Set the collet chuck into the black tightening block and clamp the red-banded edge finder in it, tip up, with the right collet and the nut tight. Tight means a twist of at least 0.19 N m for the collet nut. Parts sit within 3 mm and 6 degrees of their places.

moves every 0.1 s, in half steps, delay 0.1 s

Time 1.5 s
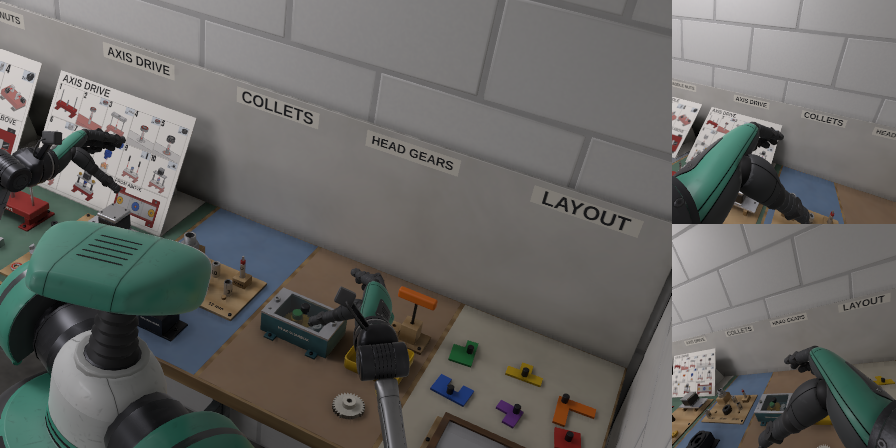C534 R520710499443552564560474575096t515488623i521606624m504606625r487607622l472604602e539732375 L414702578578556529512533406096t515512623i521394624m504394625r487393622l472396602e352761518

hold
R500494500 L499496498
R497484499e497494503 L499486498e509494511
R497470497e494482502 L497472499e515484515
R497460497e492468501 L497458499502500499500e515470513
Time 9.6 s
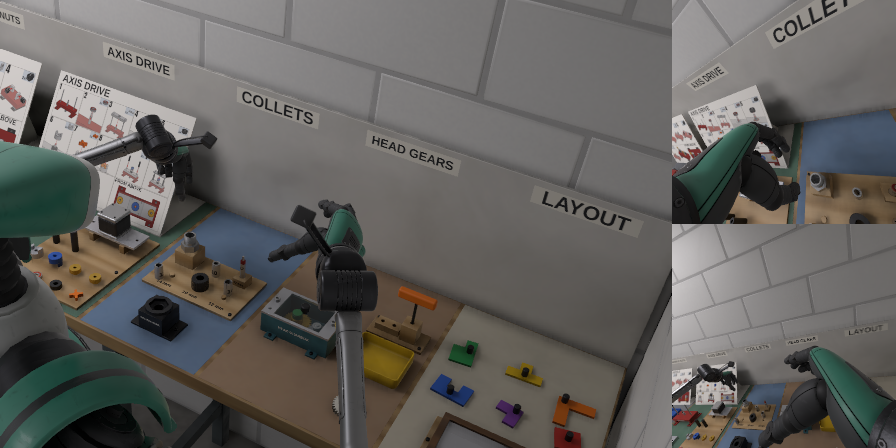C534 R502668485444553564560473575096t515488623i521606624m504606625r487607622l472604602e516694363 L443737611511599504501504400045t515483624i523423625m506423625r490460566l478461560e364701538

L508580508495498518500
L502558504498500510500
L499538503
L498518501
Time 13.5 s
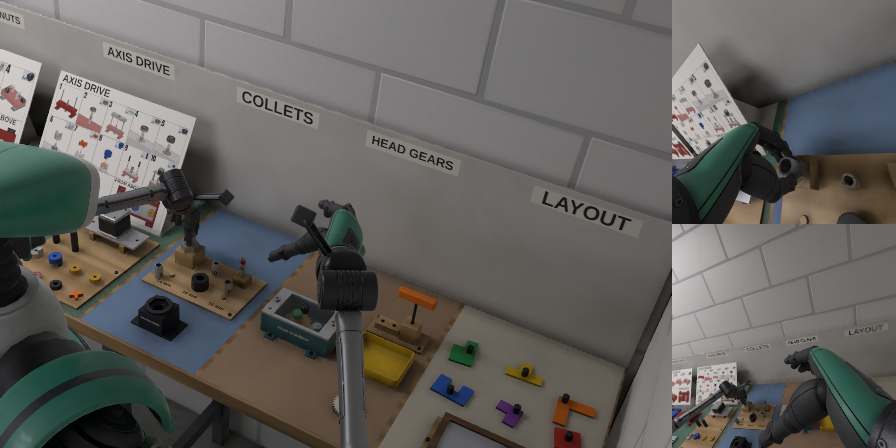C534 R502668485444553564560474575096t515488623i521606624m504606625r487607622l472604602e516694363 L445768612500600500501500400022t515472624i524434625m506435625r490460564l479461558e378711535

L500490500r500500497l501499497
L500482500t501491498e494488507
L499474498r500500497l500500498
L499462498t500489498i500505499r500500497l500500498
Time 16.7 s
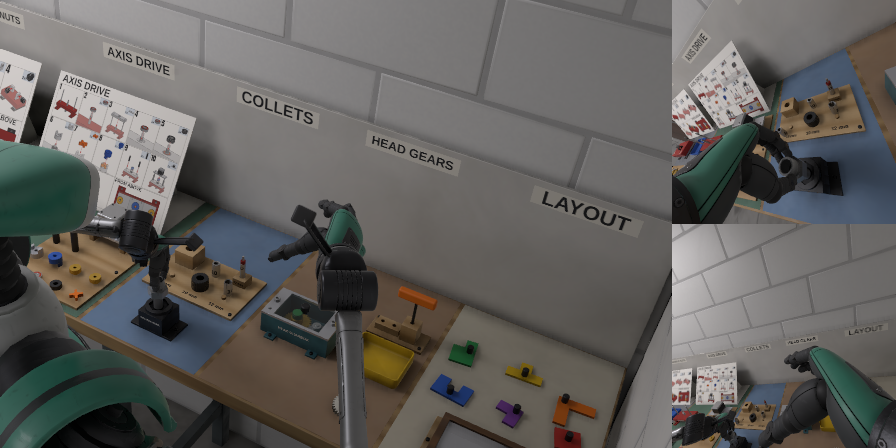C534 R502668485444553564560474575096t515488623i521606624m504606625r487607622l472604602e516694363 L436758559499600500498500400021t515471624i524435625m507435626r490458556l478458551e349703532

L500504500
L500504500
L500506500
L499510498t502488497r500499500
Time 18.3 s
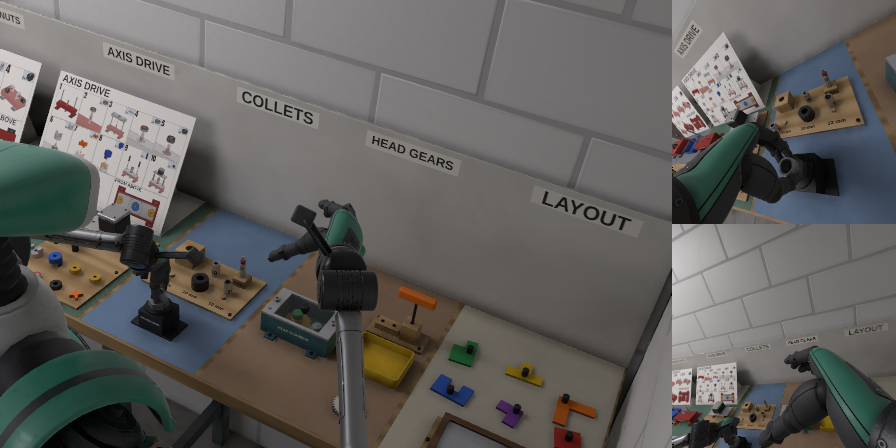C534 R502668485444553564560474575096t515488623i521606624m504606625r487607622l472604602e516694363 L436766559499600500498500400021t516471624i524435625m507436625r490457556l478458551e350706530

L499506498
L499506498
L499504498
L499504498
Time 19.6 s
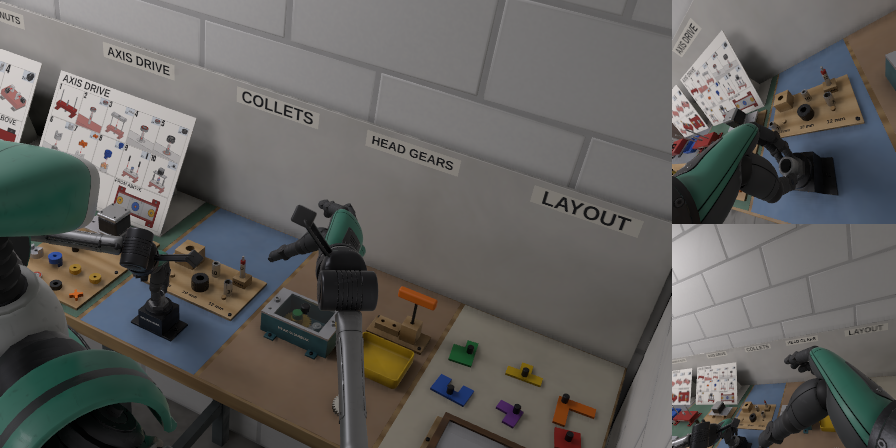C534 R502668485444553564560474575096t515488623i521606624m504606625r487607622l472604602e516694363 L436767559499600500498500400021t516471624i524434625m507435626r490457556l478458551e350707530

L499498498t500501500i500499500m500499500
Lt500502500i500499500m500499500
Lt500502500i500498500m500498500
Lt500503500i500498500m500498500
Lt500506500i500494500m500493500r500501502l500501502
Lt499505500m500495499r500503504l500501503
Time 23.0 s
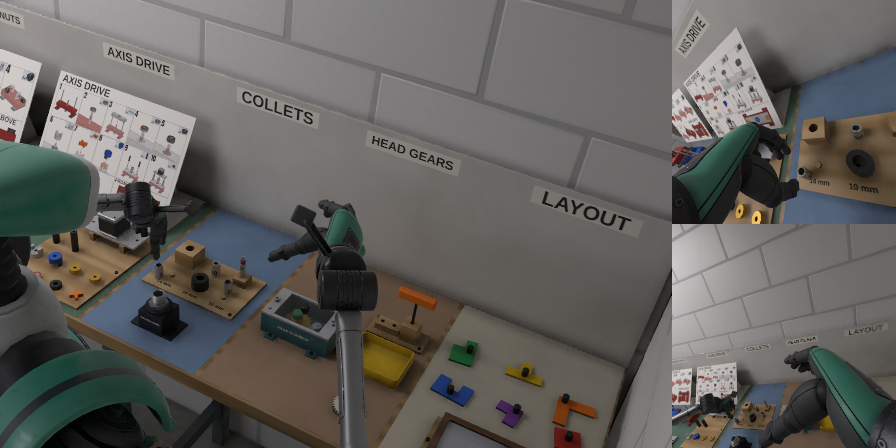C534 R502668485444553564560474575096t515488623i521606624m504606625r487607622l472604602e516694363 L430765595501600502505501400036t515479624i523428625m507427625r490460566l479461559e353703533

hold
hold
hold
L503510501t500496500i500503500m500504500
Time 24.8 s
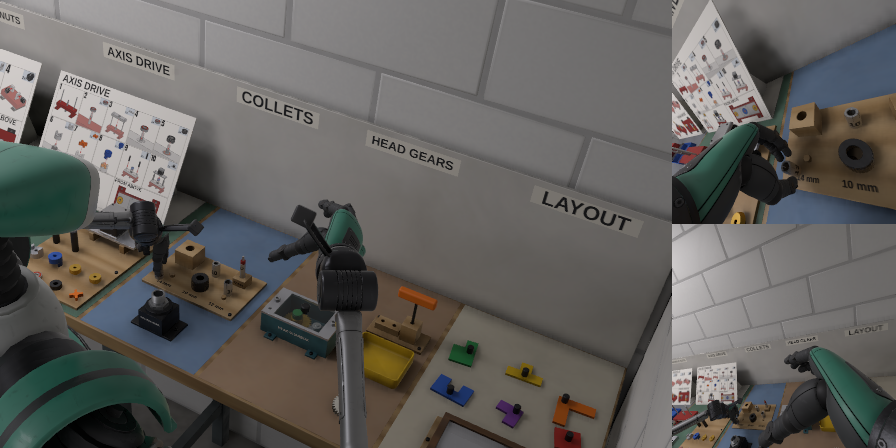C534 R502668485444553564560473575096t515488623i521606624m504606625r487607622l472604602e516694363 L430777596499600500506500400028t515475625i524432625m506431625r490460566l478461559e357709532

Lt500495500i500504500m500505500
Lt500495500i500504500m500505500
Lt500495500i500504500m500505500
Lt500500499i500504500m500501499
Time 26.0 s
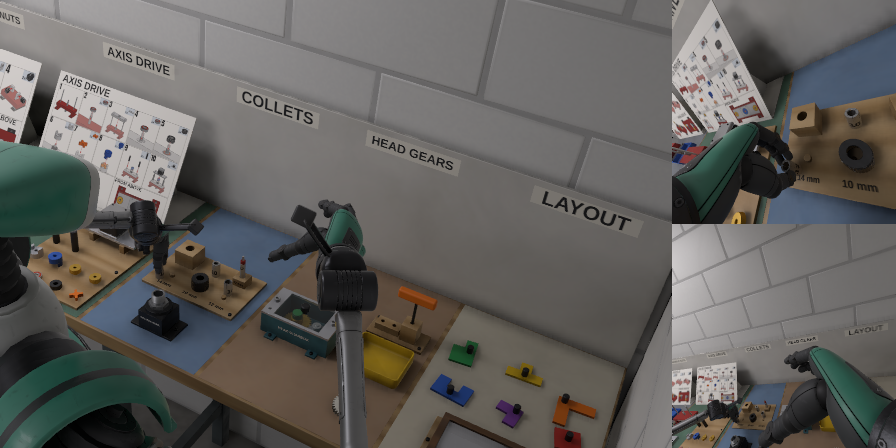C534 R502668485444553564560474575096t515488623i521606624m504606625r487607622l472604602e516694363 L430777596499600500506500400013t515467625i523438625m507438626r490460563l479461556e357709532

L502454490r500499498
L502430480
L506422458
L510426439t500493498m499505498
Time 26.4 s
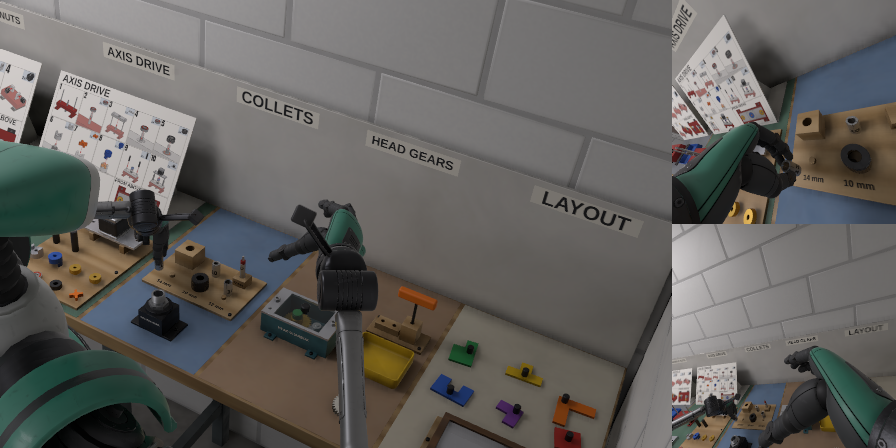C534 R502668485444553564560474575096t515488623i521606624m504606625r487607622l472604602e516694363 L430768594499600500506500400013t515467625i524439625m507438626r490459561l478460555e354705533

L513440420i500502499r500499499l500500499
L514456411
L515474404r500499498
L515484404
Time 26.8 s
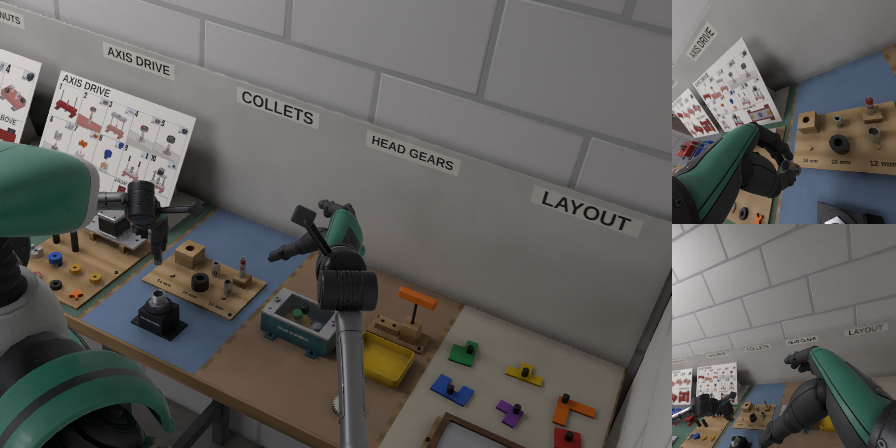C534 R502668485444552564560473575096t515488623i521606624m504606625r487607622l472604602e516694363 L432755579500600501506501400013t515466625i524439625m506439625r490458560l478460554e350700534

L513494414e501506497
L511504430
L508514457
L502522480
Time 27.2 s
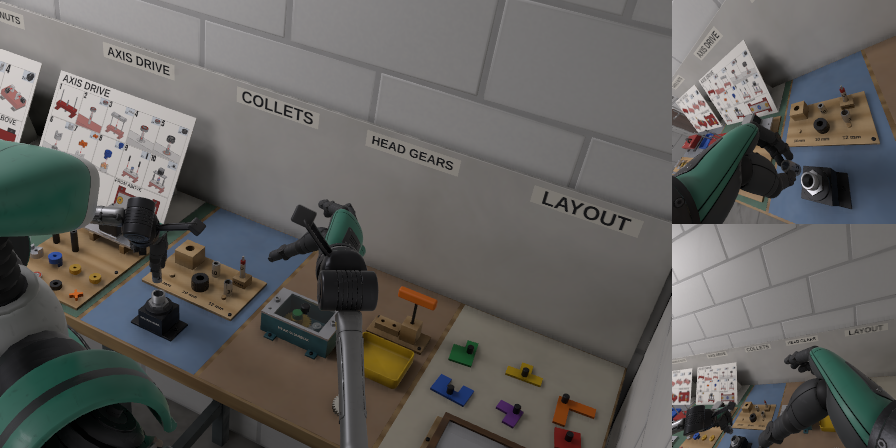C534 R502668485444552564560473575096t515488623i521606624m504606625r487607622l472604602e515694363 L435753562500600501506501400013t515466625i524439625m506439625r490458559l478460554e351701533

L500516496
hold
hold
hold
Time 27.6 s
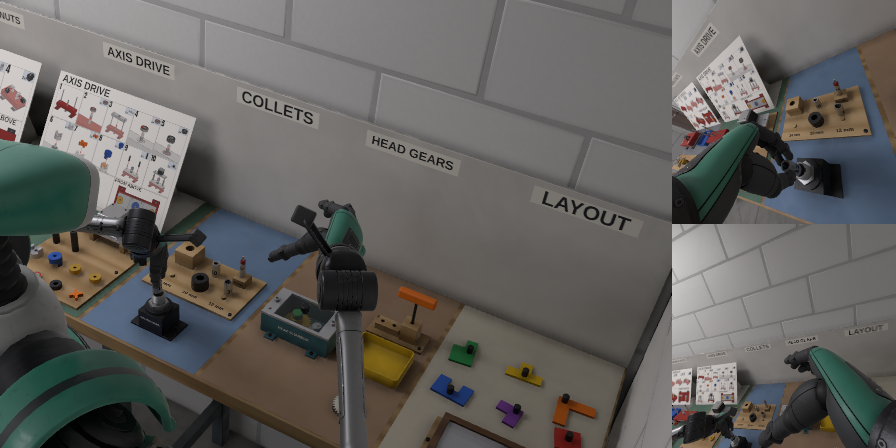C534 R502668485444553564560474575096t515488623i521606624m504606625r487607622l472604602e515694363 L435756559499600500506500400013t515466625i524439625m506439625r490458559l478460554e351703532

Lt499494498i499503499
L502500499
L504502498
L504504498
L502504499
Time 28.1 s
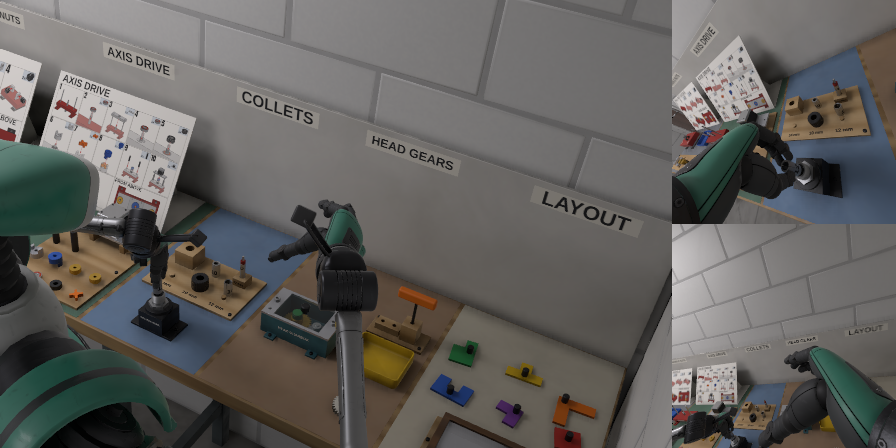C534 R502668485444553564560473575096t515488623i521606624m504606625r487607622l472604602e515694363 L436756559499600500506500400013t515466625i524439625m506439625r490458559l478460554e351703532

L500504500
L500506500
L498508501
L498508501
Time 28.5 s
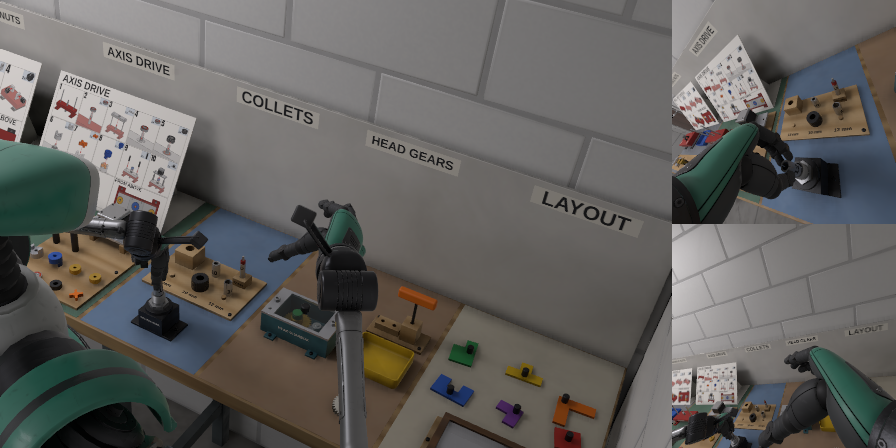C534 R502668485444553564560473575096t515488623i521606624m504606625r487607622l472604602e515694363 L436757559499600500506500400013t514467625i524439625m506439625r490458559l478460554e352704532

L500508500
L502510499
L500510500
L499510498
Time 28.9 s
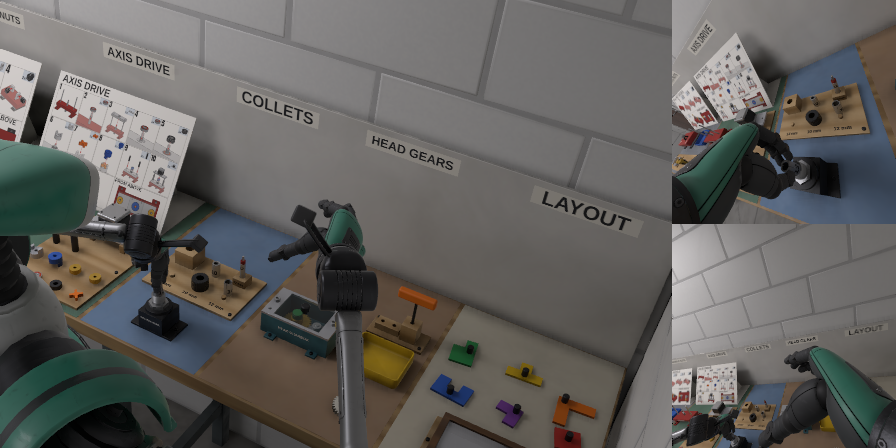C534 R502668485444553564560473575096t515488623i521606624m504606625r487607622l472604602e515694363 L436759559499600500506500400013t514466624i524439625m506439625r490458559l478460554e352705532

L499512498
L500512500
L500512500
L500510500
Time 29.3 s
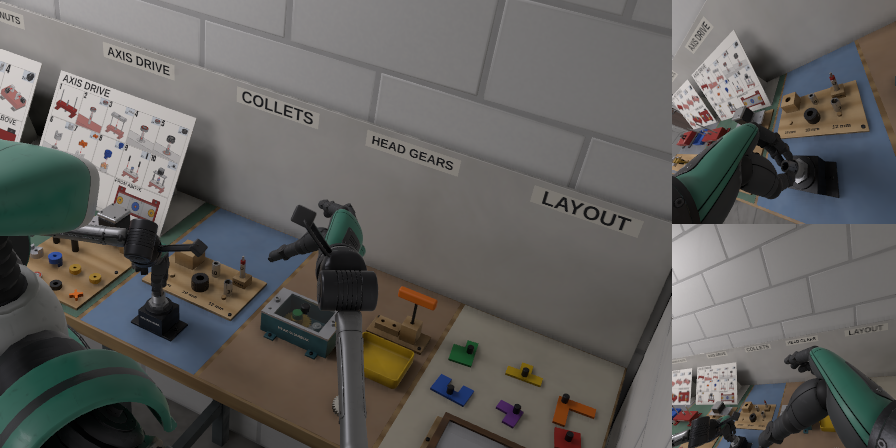C534 R502668485444553564560473575096t515488623i521606624m504606625r487607622l472604602e515694363 L436762559499600500506500400013t514466624i524439625m506439625r490458559l478460554e352706531

L499506498
hold
hold
hold
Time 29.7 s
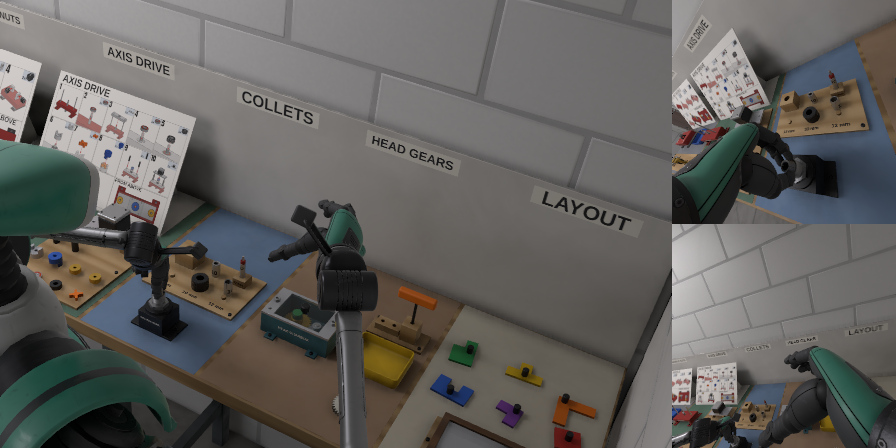C534 R502668485444553564560473575096t515488623i521606624m504606625r487607622l472604602e515694363 L436763559499600500506500400012t514466624i524439625m506439625r490458559l478460554e352706531

Lt500497499i500501500m500503499
L500500500t500499500i500501500m500500501
L500498500t500501500i500499500m500499500
Lt500502500i500498500m500498500
Lt500502500i500497500m500497500
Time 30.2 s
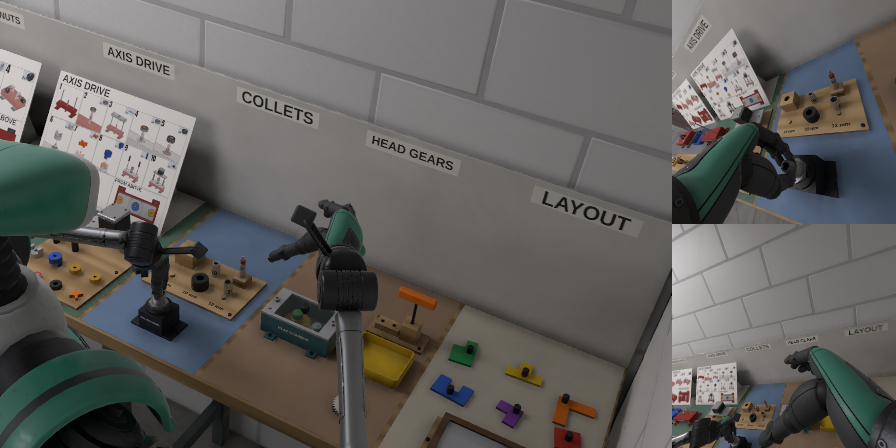C534 R502668485444553564560473575096t515488623i521606624m504606625r487607622l472604602e515694363 L436763559499600500506500400014t515468625i524439625m506438626r490458559l478460554e352706531

L500500500t500503500i500497500m500497500
Lt500509500i500492500m500492500r500500502l500500502
Lt500514500i500486500m500487500r500501505l500500503
Lt500517500i500483501m500484500
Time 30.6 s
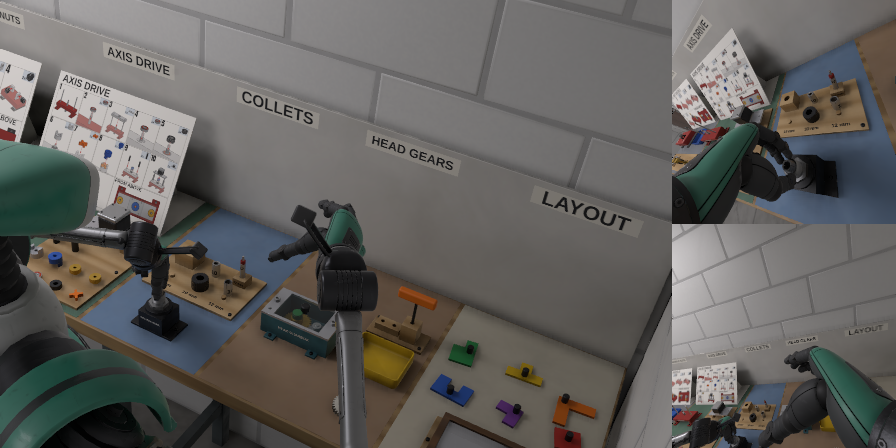C534 R502668485444553564560473575096t515488623i521606624m504606625r487607622l472604602e515694363 L436763559499600500506500400022t514471625i524434625m506434626r490458559l478460554e352706531

Li500489500r500502503
Lr500500502l500500502
Lt501502500r500500502
Lm501500500r500500502
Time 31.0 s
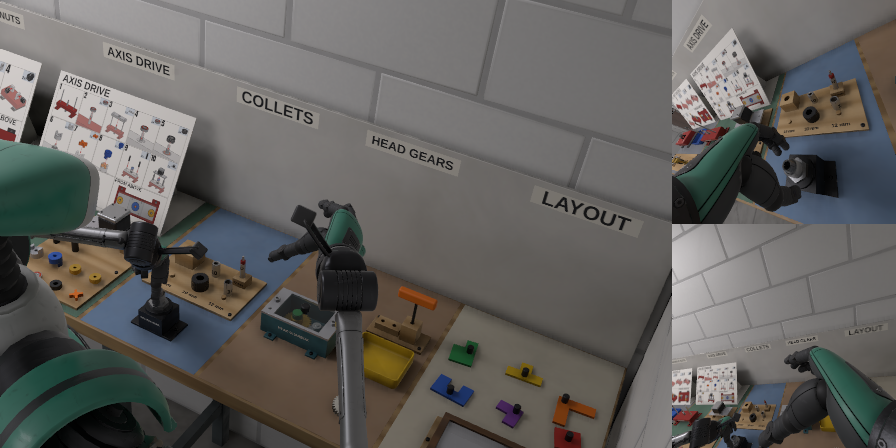C534 R502668485444553564560473575096t515488623i521606624m504606625r487607622l472604602e515694363 L436763559499600500506500400054t514487625i524419625m506418626r490460564l478460557e352706531

hold
L500498500l501501501
L500496500
L500492500
L500490500
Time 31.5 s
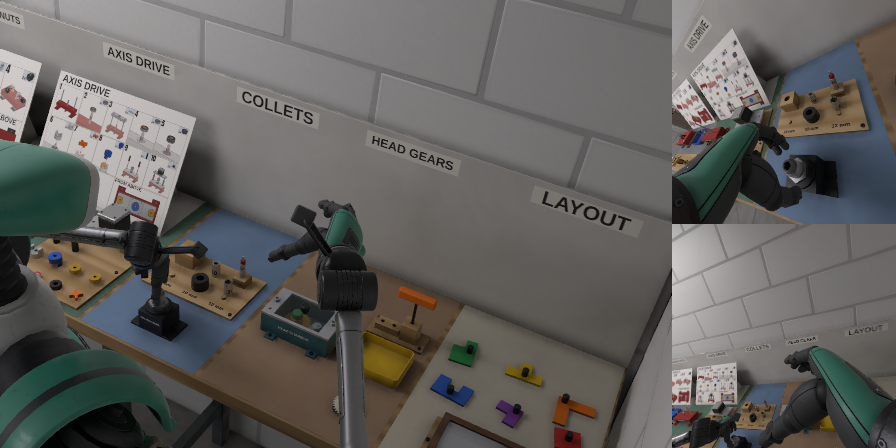C534 R502668485444553564560473575096t515488623i521606624m504606625r487607622l472604602e515694363 L436763559499600500506500400054t515488625i524418625m507418626r490460566l479461559e352706531

L500486500
L500482500
L503482507508500494500
L512484523520498487500
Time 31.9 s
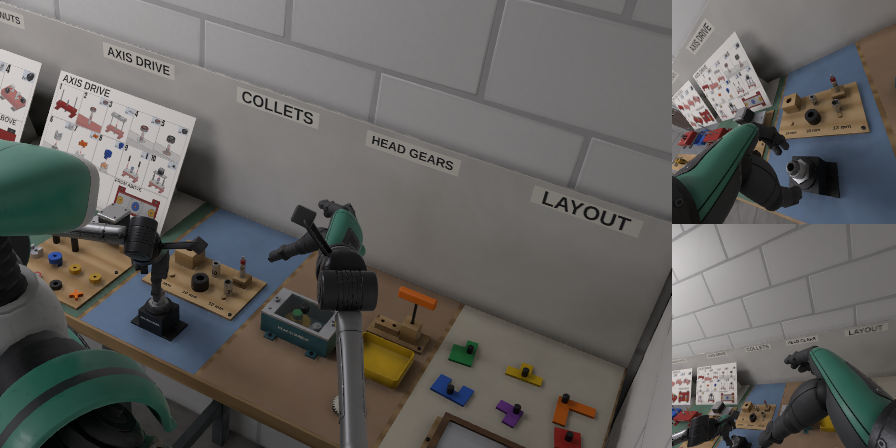C534 R502668485444553564560473575096t515488623i521606624m504606625r487607622l472604602e515694363 L436760559500600500506500400054t515488625i524418625m507418626r490460566l479461559e352705532

L518488531529496481500
L519492533532496479500
L517498530532496479500
L516502528530494478500
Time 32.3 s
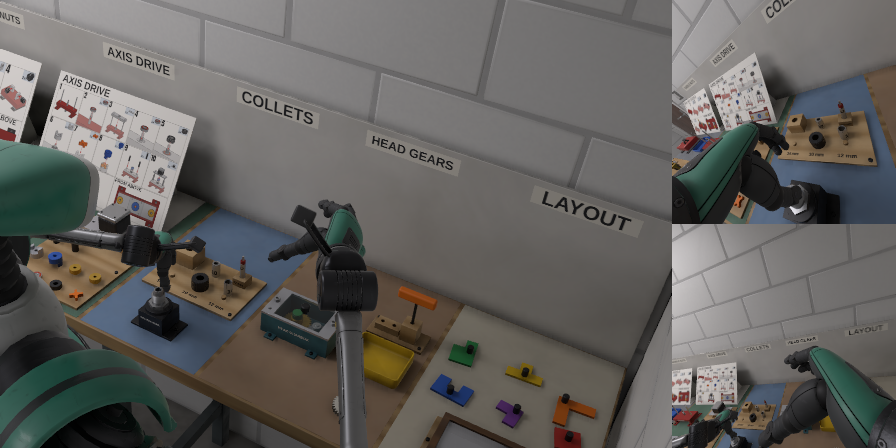C534 R502668485444553564560473575096t515488623i521606624m504606625r487607622l472604602e515694363 L440757566512597521510520402054t515488625i524418625m507418626r490460566l479461559e351706531

L517504530532494478500
L520506535532494478500
L522508541520494485500e518522497
L525508548497494497500e533516505
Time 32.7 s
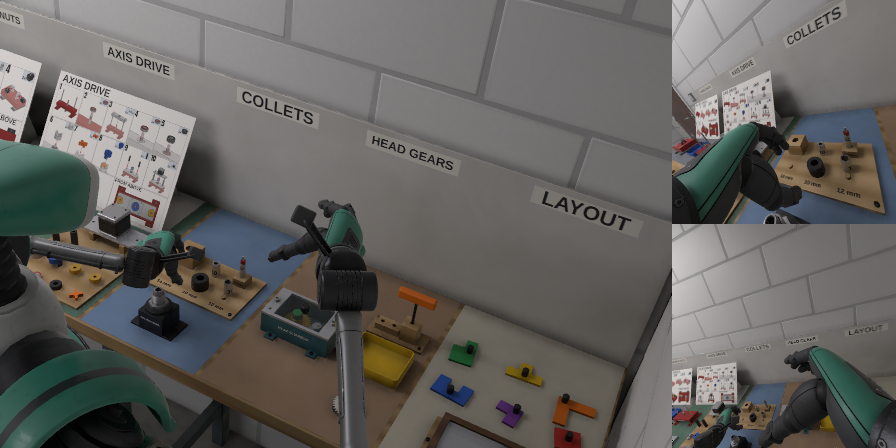C534 R502668485444553564560473575096t515488623i521606624m504606625r487607622l472604602e515694363 L444758574525588541518538409054t515488625i524418625m507418626r490460566l479461559e352710529

L525508548478492510500e544512511
L525508543470494515500
L523510538467494519500
L520512537467494519500
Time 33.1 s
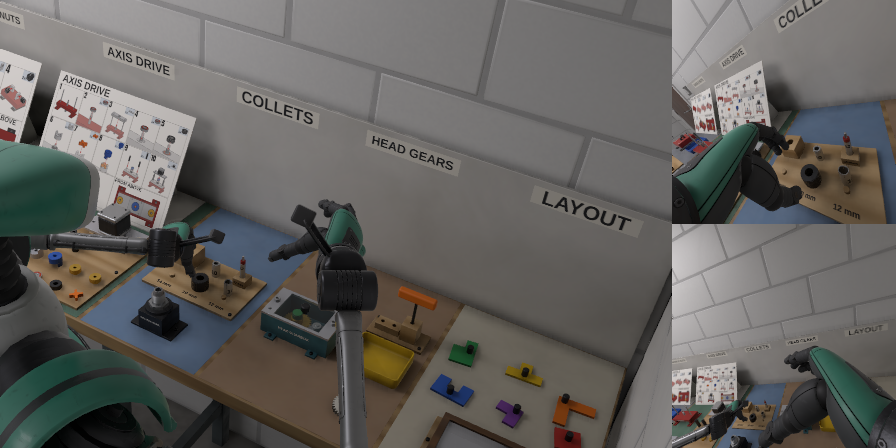C534 R502668485444553564560473575096t515488623i521606624m504606625r487607622l472604602e516694363 L449761583517594529520525405054t515488625i524418625m507418626r490460566l479461559e360713530

L519518533467494519500
L516528532467496519500
L512532523472496516500
L507532512482498510500
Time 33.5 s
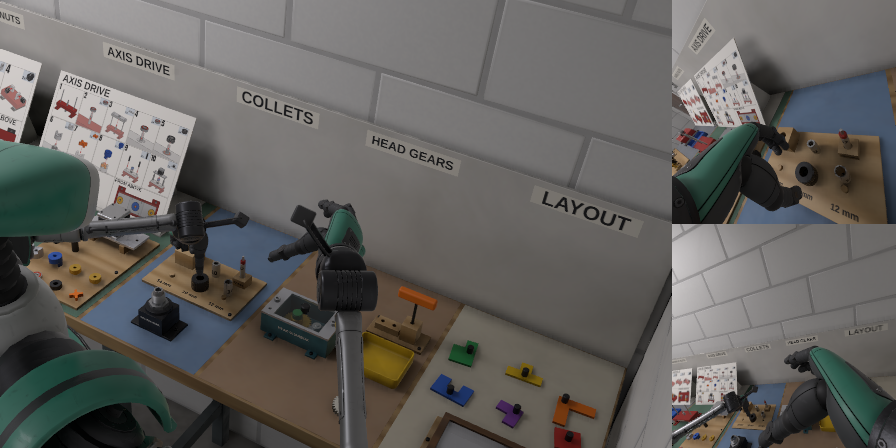C534 R502668485444553564560473575096t515488623i521606624m504606625r487607622l472604602e516694363 L453766589503600505522505402054t515488625i524418625m507418626r490460566l479461559e374715532

L503526503
hold
hold
L498498501500500500500
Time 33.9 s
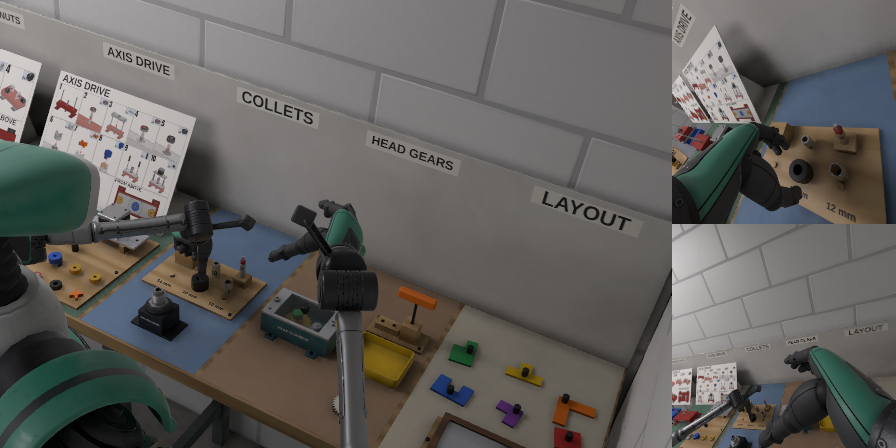C534 R502668485444553564560473575096t515488623i521606624m504606625r487607622l472604602e516694363 L454770589500600500522500402054t515488625i524418625m507418626r490460566l479461559e380716531

hold
L500500500
hold
hold
hold
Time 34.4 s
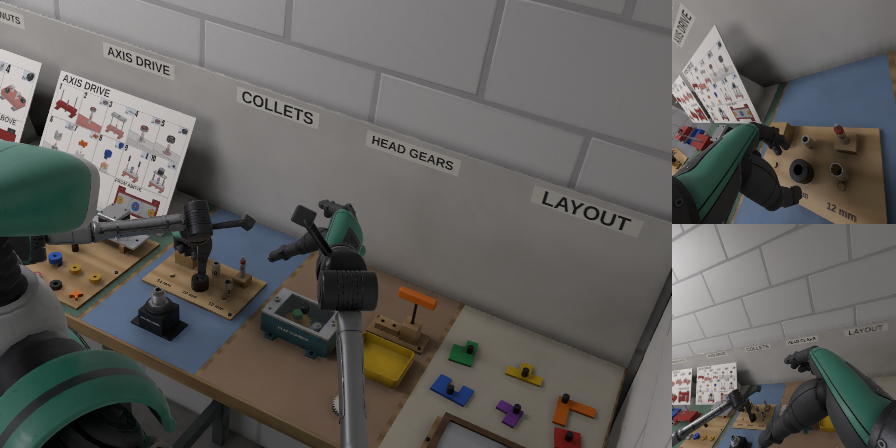C534 R502668485444553564560474575096t515488623i521606624m504606625r487607622l472604602e515694363 L453770589500600500522500402054t515488625i524418625m507418626r490460566l479461559e379716531

L502500499
hold
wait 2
L501510502t500499499i500501500m500501499
L501520502t500491499i499505500m500505499r500500499l500500499
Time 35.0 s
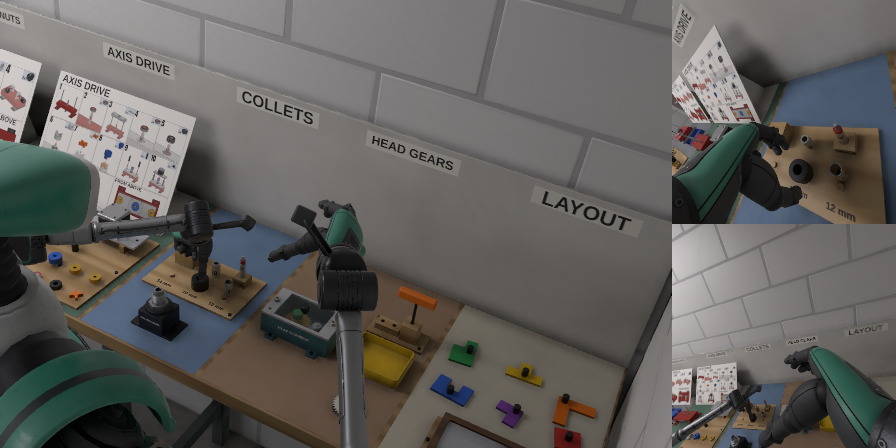C534 R502668485444553564560473575096t515488623i521606624m504606625r487607622l472604602e515694363 L454770589500600500522500402054t515488625i524418625m507418626r490460566l479461559e380716531

L501530502t500498500i500502500m500502500r499500500l500500501
L500532500t500493500i500504500m500504500r500500499l501500500
L498532501t500502500i500501500m500500501r500500501l500500501
L498526501
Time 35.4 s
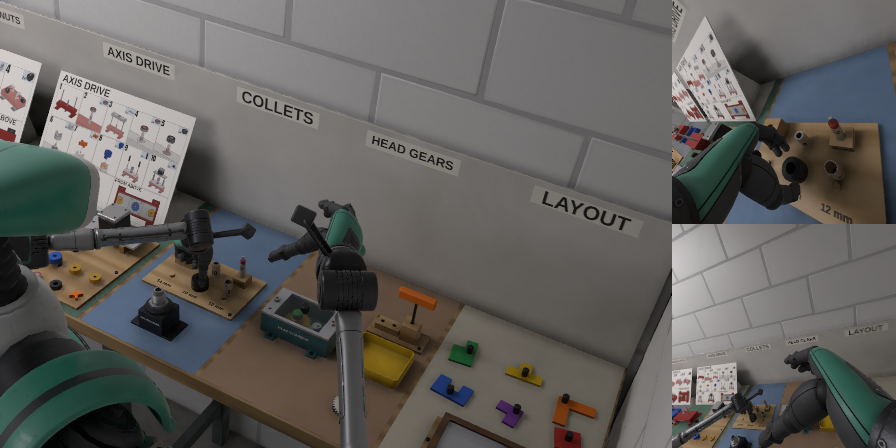C534 R502668485444553564560474575096t515488623i521606624m504606625r487607622l472604602e515694363 L454776590500600500522500402045t515482624i524422625m507422625r490460566l479461559e381718530

L500520500i500499500m500499500
L500512500
L500506500r500500499
hold
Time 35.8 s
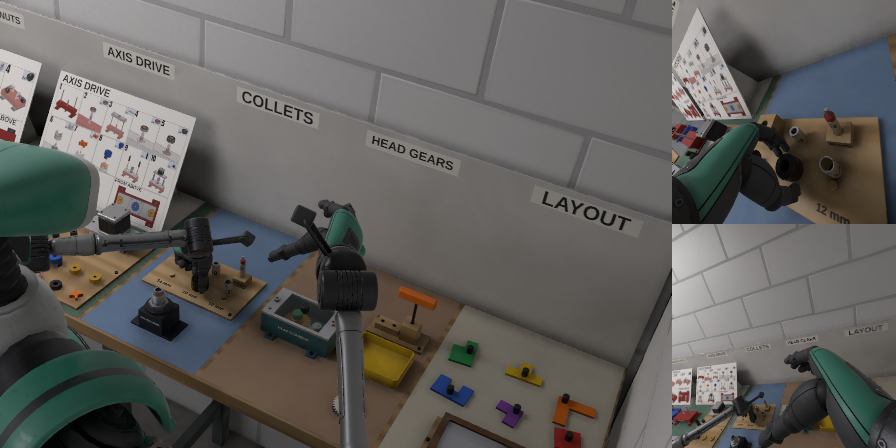C534 R502668485444553564560473575096t515488623i521606624m504606625r487607622l472604602e515694363 L454780590500600500522500402048t515484624i524422625m507422625r490460567l478461560e382719529

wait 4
L501498502
hold
hold
hold
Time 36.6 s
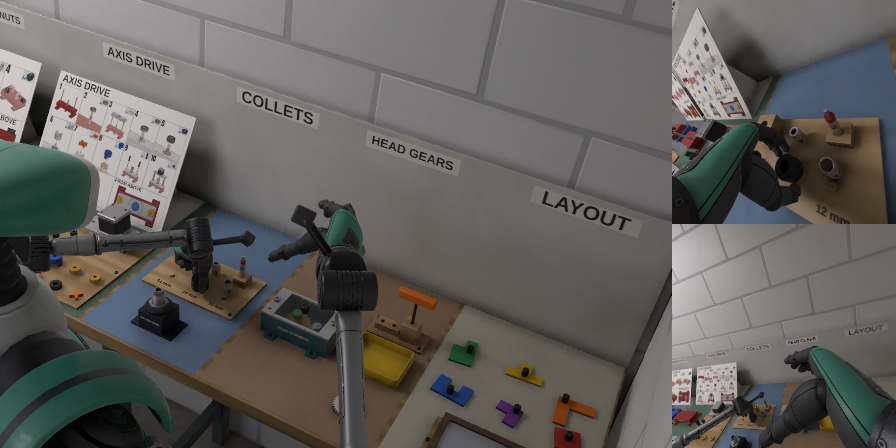C534 R502668485444553564560473575096t515488623i521606624m504606625r487607622l472604602e515694363 L454780590500600500522500402048t515485624i524422625m507422625r490460566l478461560e382719529

Lt500495500i500505500m500505500
hold
Lm500505500
Lt500496500i500505500m500505500
Lt500497500m500505500
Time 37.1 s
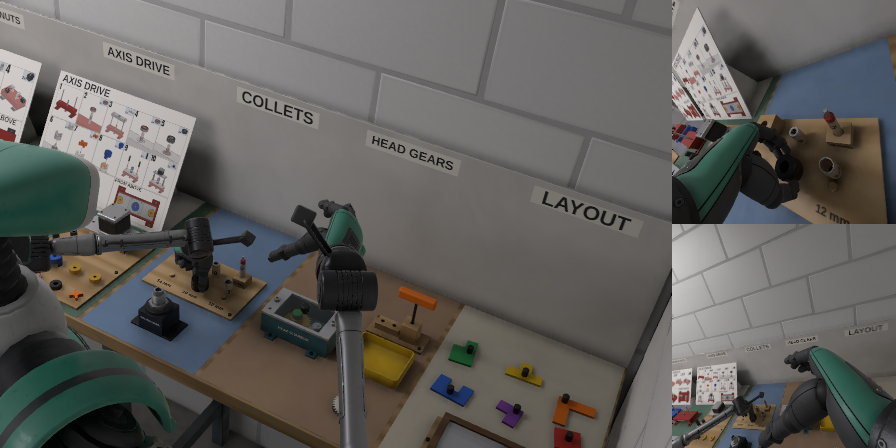C534 R502668485444553564560473575096t515488623i521606624m504606625r487607622l472604602e515694363 L454780590500600500522500402038t515480624i524427625m507427625r490460566l478461560e382719529

Lt500497500i500504500m500505500
Lt500501500i500505500m499500500
Lt500498500i500501500m500501500
Lt500493499i500502500m500503499r500500499l501500498
Lt501488498i499502499m500505498r500500497
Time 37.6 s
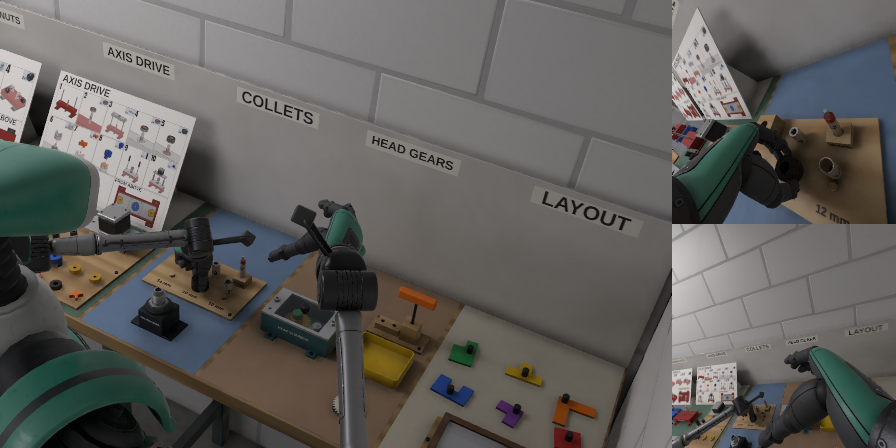C534 R502668485444553564560473575096t515488623i521606624m504606625r487607622l472604602e515694363 L454780590500600500522500402035t515480624i524431626m506429626r490460566l478461560e382719529

L498498501t501491498m500504498l501500497
L498494501t501491499i499504499m500505499r500500497
L500486500t500492499r500500497l501500497
L500482500
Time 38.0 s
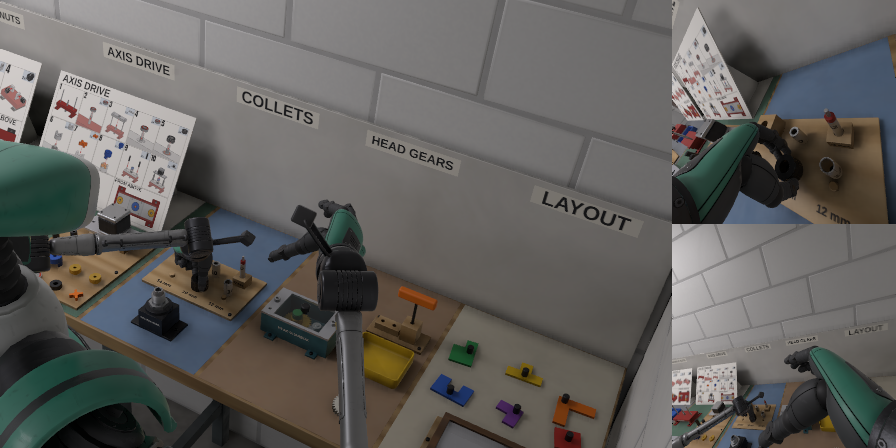C534 R502668485444553564560474575096t515488623i521606624m504606625r487607622l472604602e515694363 L454780590500600500522500402033t516478624i523430625m506430625r490460563l479461557e382719529

L498462494500492500500r500500497l500500498
L493432488500482500500r500500497l500500498e497484512
L487414475500472500500t501490498i500504499m499506498l500500498e495482513
L478416459500466500500t501489498i500505499r500499498l500499498e491488508
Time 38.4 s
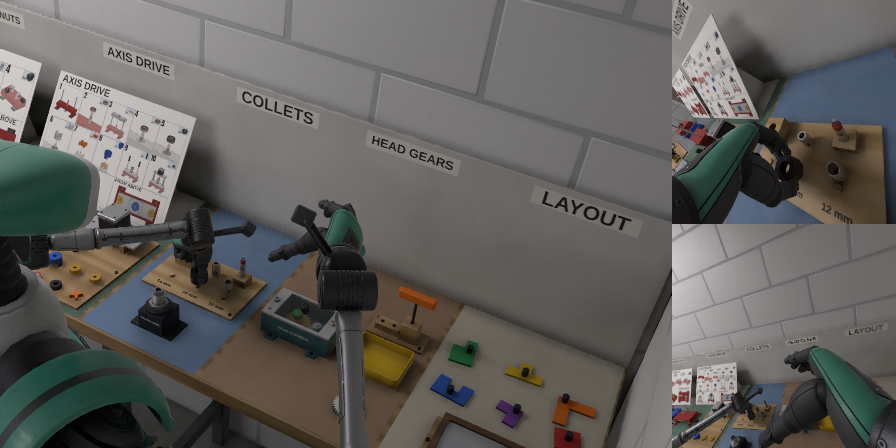C534 R502668485444553564560474575096t515488623i521606624m504606625r487607622l472604602e515694363 L453772589500600500528500404033t515478624i523431625m507430626r490460560l479461554e381717531

L470430446500464500500t501488498m500507498r500499498
L464444437500462500500l500499499
L461460436498464501500r500499499l500499499
L468474442498470501500l500499499e477466523
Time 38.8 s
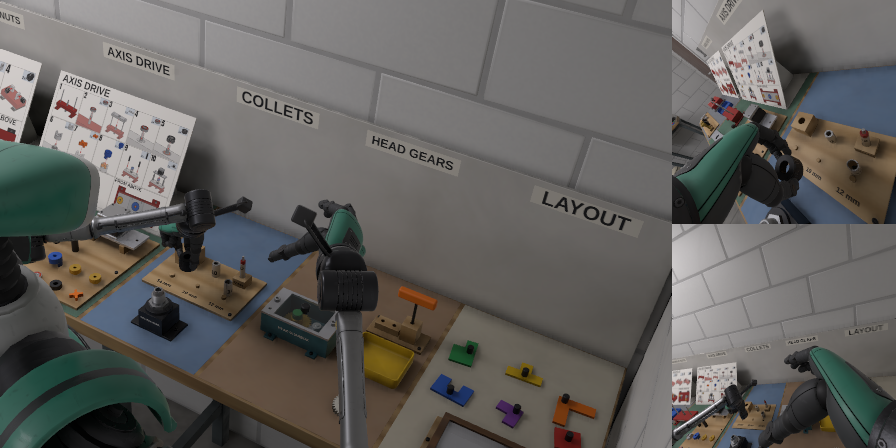C534 R502668485444552564560474575096t515488623i521606624m504606625r487607622l472604602e515694363 L448757579501600501551501414032t515478625i524431625m506430626r490459557l479460552e378716531

L472484447498476501500e471420548
L467488449498476501500r499499499l500499499e472402551
L459496441498476501500e475414537
L460506443498478501500e479438522
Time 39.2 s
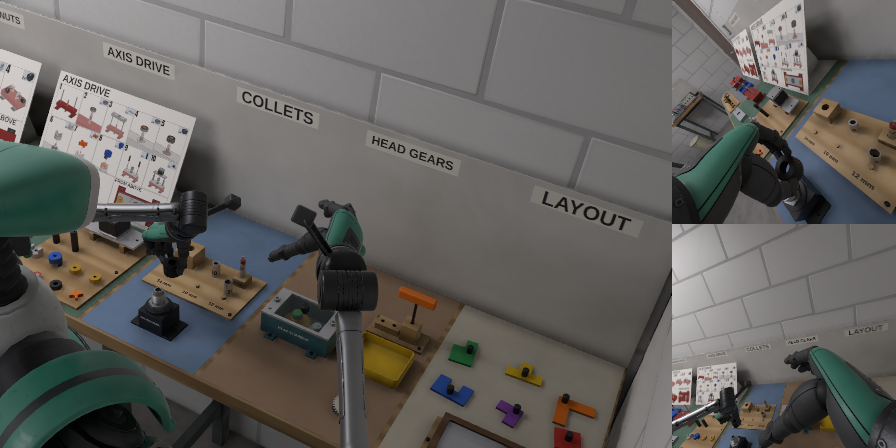C534 R502668485444552564560473575096t515488623i521606624m504606625r487607622l472604602e516694363 L441753568501600501566500425032t515478625i524431625m507430626r490459557l478458551e373704538

L474514459498484501500e491468510
L487518480e497488503
L495514493e501498502
hold
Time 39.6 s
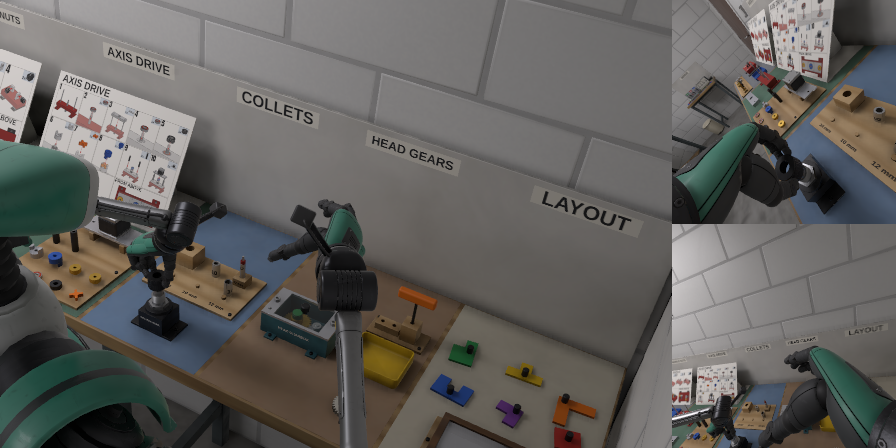C534 R502668485444552564560473575096t515488623i521606624m504606625r487607622l472604602e515694363 L436756559500600501574501433032t515478625i524431625m507430626r490458556l478458551e370696541

L501500502498500501500
hold
hold
L499500498
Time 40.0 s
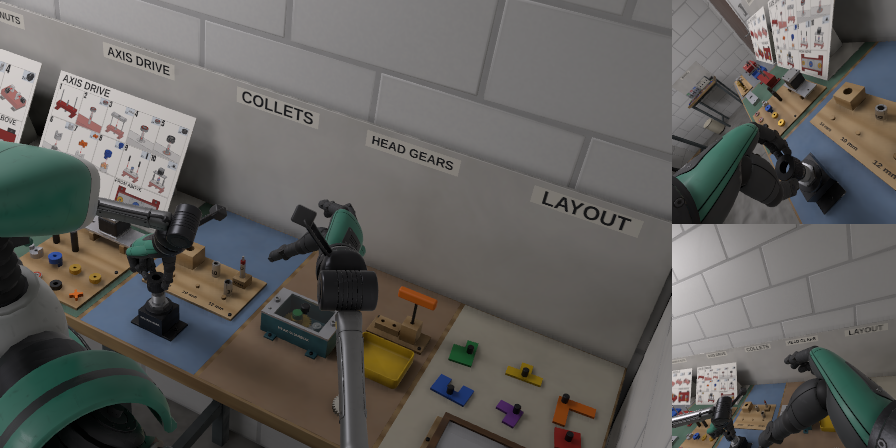C534 R502668485444553564560474575096t515488623i521606624m504606625r487607622l472604602e516694363 L435756559500600500574500433032t515478625i524431625m507430626r490458556l478458551e370696541

L500504500
L500510500
L500514500
L500514500
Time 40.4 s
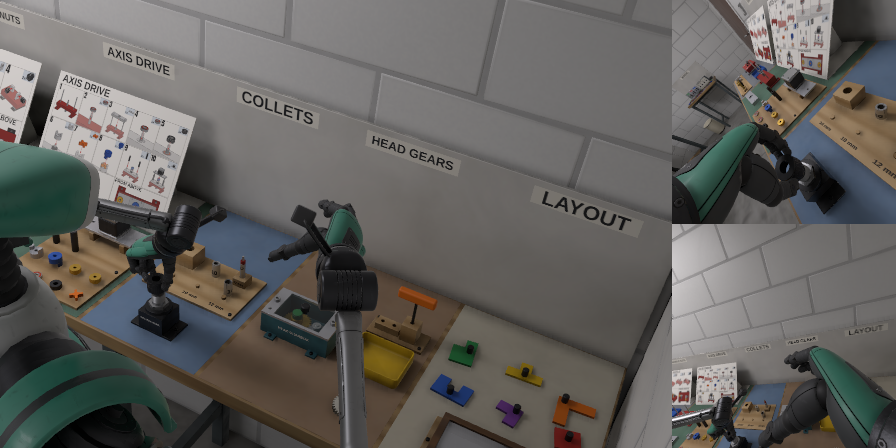C534 R502668485444553564560473575096t515488623i521606624m504606625r487607622l472604602e516694363 L435758559500600500574500433032t515478625i524431625m507430626r490458556l478458551e371697541

L500514500
L500514500
L499512498
L499510498
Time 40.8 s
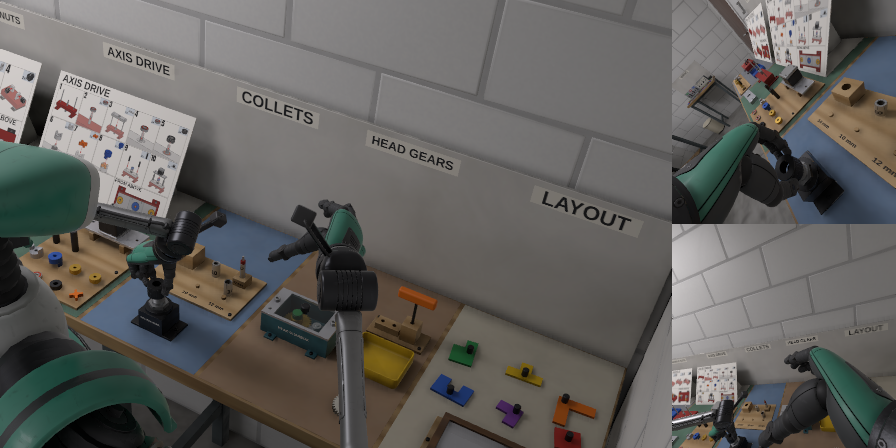C534 R502668485444553564560474575096t515488623i521606624m504606625r487607622l472604602e516694363 L436761559500600500574500433032t515478625i524431625m507430626r490458556l478458551e371698541

L498510501
L498506501
L497504499500502500500
L497504497500516500500
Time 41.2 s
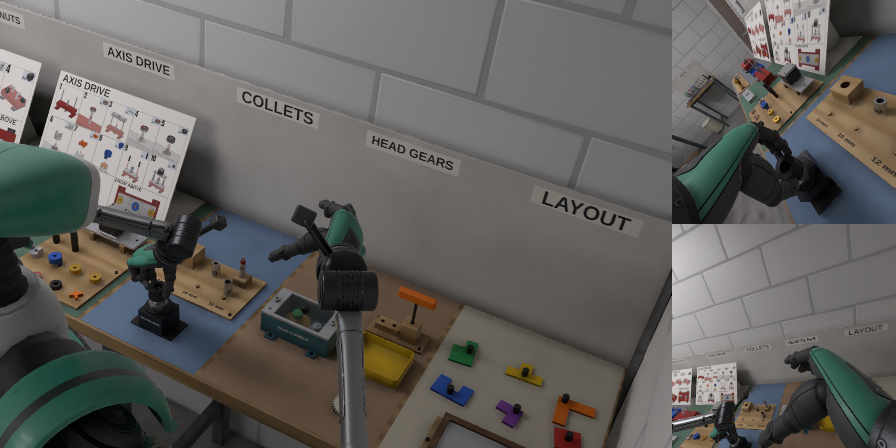C534 R502668485444552564560474575096t515488623i521606624m504606625r487607622l472604602e516694363 L436763559500600500574500433032t516478625i524431625m507431626r490458556l478458551e371698541

L497504499500534500500
L497502499500568500500
L497502499501598502500
L497502499501614502500
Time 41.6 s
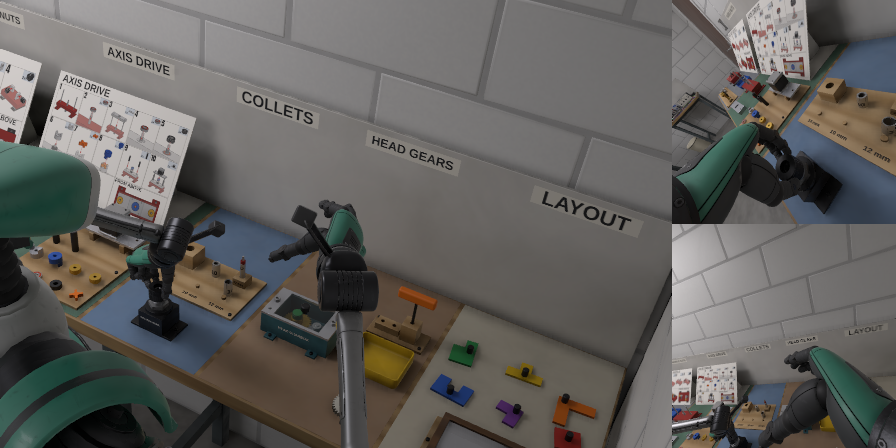C534 R502668485444552564560474575096t515488623i521606624m504606625r487607622l472604602e516694363 L436763559500600500555500416032t517478625i524431625m507431625r490458556l478458551e366696540

L497502499499618503500
L497502499499618503500t498488497m499505498r500499500
L497502497500616500500
L497502497500610500500
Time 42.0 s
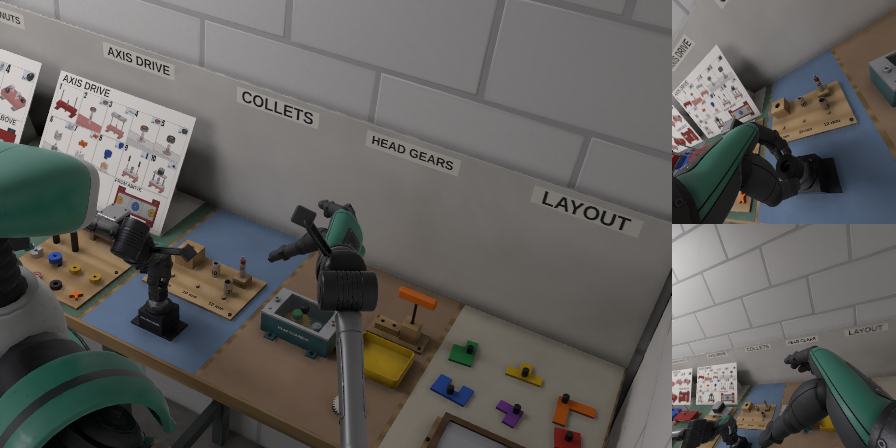C534 R502668485444552564560473575096t515488623i521606624m504606625r487607622l472604602e516694363 L436763559499600500477500403032t517478625i524431625m506431625r490458556l478458551e349685537

L497504497498602501500
L497504499498588501500
L496502500499574498500
L496502500499564498500t498490498i499507499m500507499
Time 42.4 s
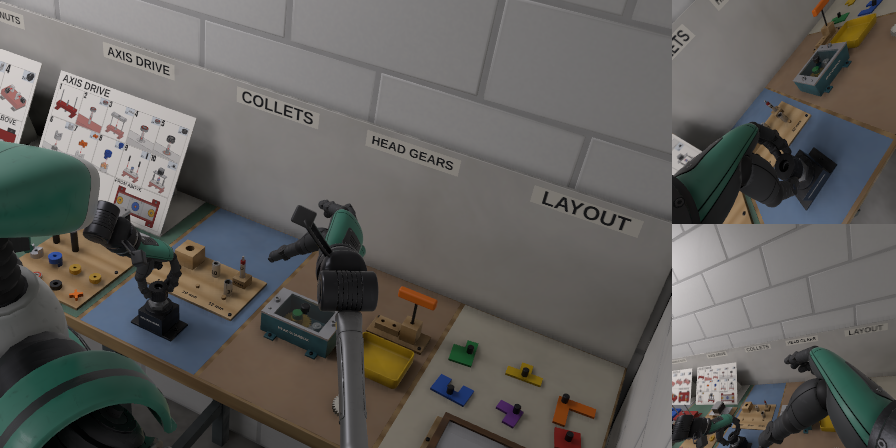C534 R502668485444552564560473575096t515488623i521606624m504606625r487607622l472604602e516694363 L436763559499600500419499442032t516477624i524430625m506430625r490457556l478458551e340677533

L496502500500560500500
L496502500500560500500
L496504502500560500500
L496504502500562500500
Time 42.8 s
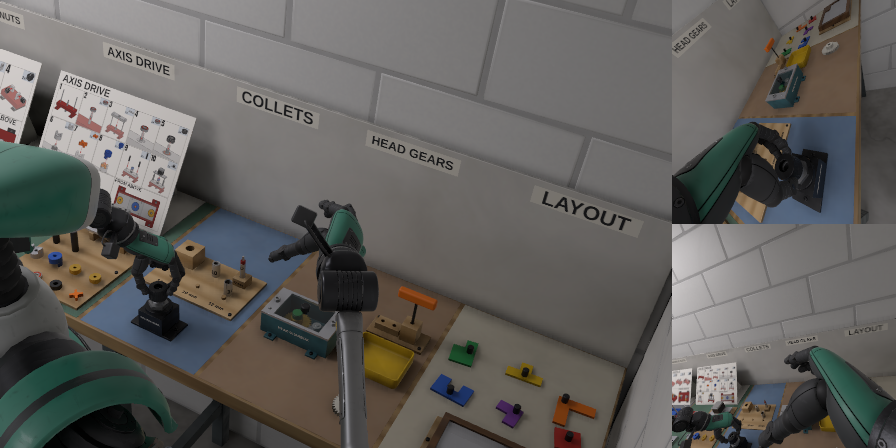C534 R502668485444552564560473575096t515488623i521606624m504606625r487607622l472604602e516694363 L436763559500600500402500482032t515476624i524429626m506429626r490457556l478458551e340676533

L498502501499564503500
L498502501499580503500
L498502501498600501500e557536525
L498504501498614501500
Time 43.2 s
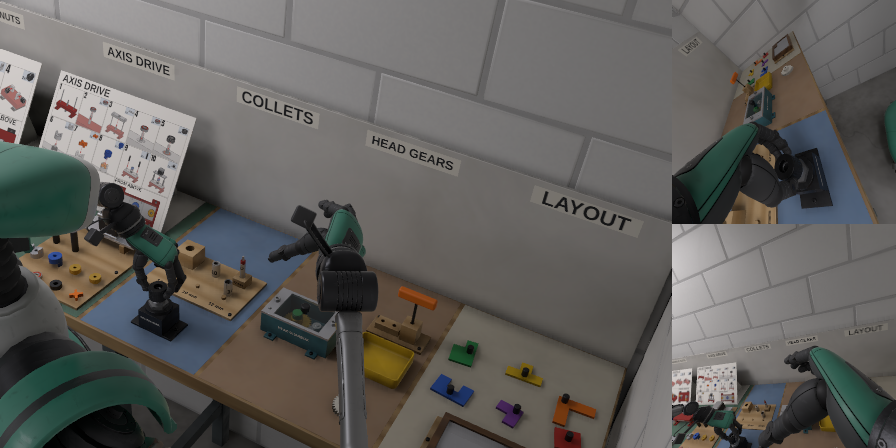C534 R502668485444552564560473575096t515488623i521606624m504606625r487607622l472604602e516694363 L436763559499600501404499530032t515477624i524430626m506429626r490457556l478458551e345681536

L498502501498618501500
L497502499499618503500
L497502499501618502500e598530521
L499502498501618502500
